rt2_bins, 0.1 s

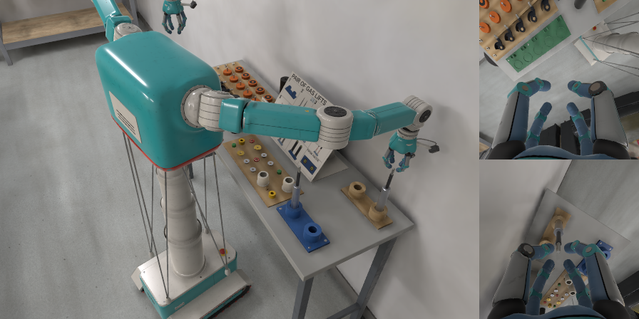R 509 -601 266, 0 -1 -100, -89 46 0, 25, tips 0 -19 123, 20 0 123, 0 19 123, -20 0 123. L 306 402 438, 0 0 -100, 0 -100 0, 40, tips 0 27 123, 26 0 123, 0 -26 123, -27 0 123. Base. Camera -445 -1003 1120, 45 58 -67, 79 -62 -1

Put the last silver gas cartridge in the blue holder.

0 128 128 116 128 128 128 204 128 128 128 128 128 128 128 128 128 128 128 128 128 128 128 128 128 128 174 128 128 128 128 128 128 128 128 128 128 128 128 128 128 128
